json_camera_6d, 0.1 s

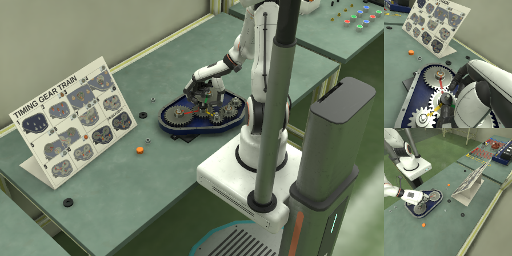R 43 -87 1979, -11 90 43, -97 -18 14, 26, tips 24 33 154, 24 99 157, 9 62 105, -14 57 93, -30 56 84. Base. Camera 1322, 0 -74 -67
{"arm": {"position": [0.043, -0.087, 1.979], "rotation": [-0.201, 0.401, -0.894, -0.973, -0.184, 0.137], "gripper": 0.026, "thumb": [0.024, 0.033, 0.154], "index": [0.024, 0.099, 0.157], "middle": [0.009, 0.062, 0.105], "ring": [-0.014, 0.057, 0.093], "little": [-0.030, 0.056, 0.084]}, "base": [0.000, 0.000, 0.000]}

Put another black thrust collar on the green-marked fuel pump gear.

{"arm": {"position": [0.031, -0.105, 1.970], "rotation": [-0.203, 0.406, -0.891, -0.974, -0.182, 0.139], "gripper": 0.026, "thumb": [0.024, 0.034, 0.154], "index": [0.024, 0.099, 0.156], "middle": [0.009, 0.062, 0.105], "ring": [-0.014, 0.058, 0.093], "little": [-0.030, 0.056, 0.084]}, "base": [0.000, 0.000, 0.000]}
